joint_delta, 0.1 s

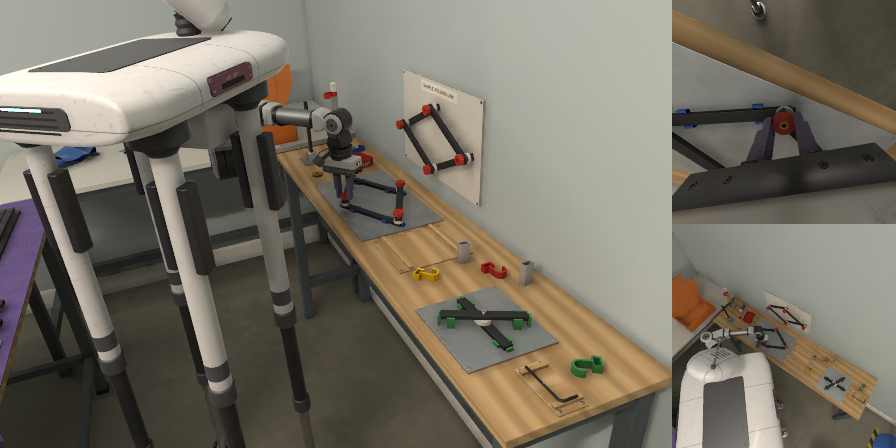R joints -39 91 90 136 89 88 94, 530 -164 49, -1 -1 -100, 20 98 -1, 27. Torso joints 570. Base. Camera -803 -767 723, 80 38 -47, 39 -92 -9

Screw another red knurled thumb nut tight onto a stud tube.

R500500500500500500508514 B500500500
